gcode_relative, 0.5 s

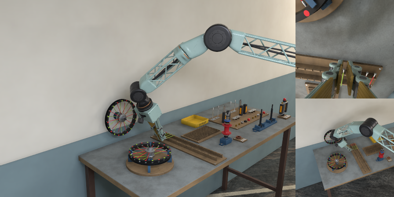R 925 -250 53, -33 -37 -87, 76 -65 -1, 10. Base. Camera 802 1319 733, 12 -95 -28, -99 -12 0

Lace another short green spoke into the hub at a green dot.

G91 G1 X-1.4 Y-1.5 Z-8.3 A0.0 B0.0 C0.0 S10.5
